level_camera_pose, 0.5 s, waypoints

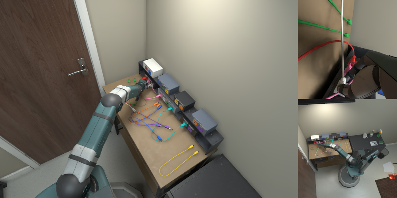R 28 913 919, 72 56 40, -49 0 87, 2, tips 17 36 124, 15 61 125, 7 45 62. Base. Camera 977, 2 76 65, 100 -3 0
R507728480572556540451500587002t500500500i500500500m500500500 B500500500

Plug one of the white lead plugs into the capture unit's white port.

R509728481573556540452500588000t502530486i506470486m500499501
